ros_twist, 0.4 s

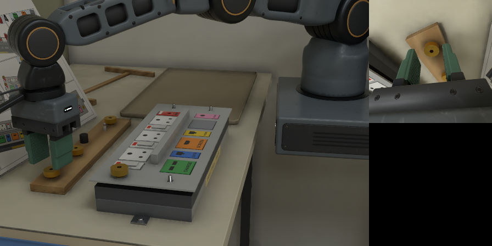R 537 430 52, -1 1 -100, 95 -31 -1, 39. Base. Camera 189 1116 381, 17 -92 -35, -98 -18 -1

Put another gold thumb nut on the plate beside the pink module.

twist: {linear: {x: 0.004, y: -0.002, z: -0.042}, angular: {x: 0.00, y: 0.00, z: 0.00}}
gripper: {position: 0.039}
cmd_vel: {linear: {x: 0.000, y: 0.000}, angular: {z: 0.000}}
